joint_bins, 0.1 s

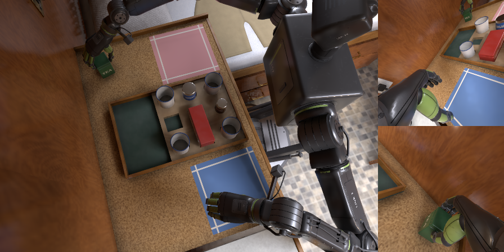R joints 94 28 -105 47 115 -37 -19, 723 -198 73, 14 8 -99, 86 49 16, 54, tips 16 13 124, 21 82 125, 4 81 125, -13 81 121, -28 77 109. L joints 134 110 -104 135 92 -83 11, 308 377 160, 1 0 -100, -96 27 -1, 79, tips 15 0 124, 21 -93 126, 4 -94 126, -12 -94 122, -28 -95 107. Torso joints 375. Base. Camera 428 395 969, -3 -32 -95, -100 9 0

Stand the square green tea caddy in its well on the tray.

129 129 127 130 127 128 130 102 128 128 128 128 128 128 128 128 128 128 128 128 128 128 128 128 128 128 128 128 128 128 210 128 128 128 128 128 128 128 128 128 128 128 128 128 128 128 128 128 128 128
